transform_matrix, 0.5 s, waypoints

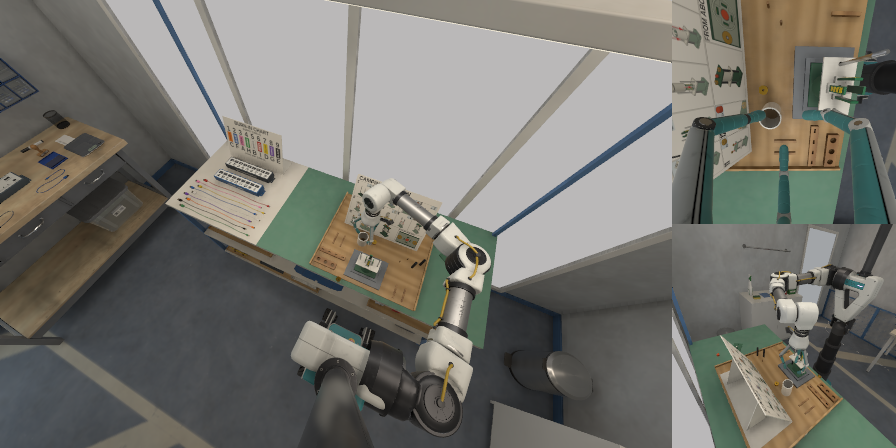R 519 87 175, -2 -1 -100, -87 49 2, 64, tips 0 -39 200, 33 19 200, -33 19 200. Base. Camera 38 23 1135, 43 20 -88, 42 -91 0
matrix: -0.487 -0.873 -0.024 0.519 -0.873 0.487 -0.011 0.087 0.021 0.015 -1.000 0.175; gripper: 0.064; thumb: 0.000 -0.039 0.200; index: 0.033 0.019 0.200; middle: -0.033 0.019 0.200
base: 0.000 0.000 0.000

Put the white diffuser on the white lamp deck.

matrix: -0.482 -0.876 -0.003 0.550 -0.876 0.482 -0.001 0.104 0.002 0.002 -1.000 0.103; gripper: 0.067; index: 0.035 0.020 0.200; middle: -0.034 0.020 0.200
